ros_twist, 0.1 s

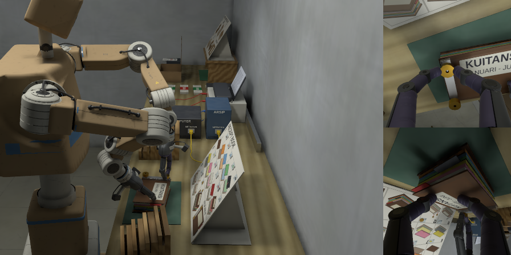R 313 -14 65, 54 36 -76, -55 84 0, 33, tips 0 -25 146, 0 25 147. L 394 106 76, 0 0 -100, -43 -90 0, 17, tips 0 18 145, 0 -16 146. Base. Camera 192 -1340 859, 19 91 -37, 98 -19 2

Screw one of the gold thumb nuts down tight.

right_twist: {linear: {x: 0.000, y: 0.000, z: 0.000}, angular: {x: 0.00, y: 0.00, z: 0.00}}
right_gripper: {position: 0.037}
right_thumb: {thumb_x: 0.000, thumb_y: 0.000, thumb_z: 0.000}
right_index: {index_x: 0.000, index_y: 0.000, index_z: 0.000}
left_twist: {linear: {x: 0.000, y: 0.000, z: 0.000}, angular: {x: 0.03, y: 0.02, z: -2.06}}
left_gripper: {position: 0.003}
left_thumb: {thumb_x: 0.000, thumb_y: 0.000, thumb_z: 0.000}
left_index: {index_x: 0.000, index_y: 0.000, index_z: 0.000}
cmd_vel: {linear: {x: 0.000, y: 0.000}, angular: {z: 0.00}}
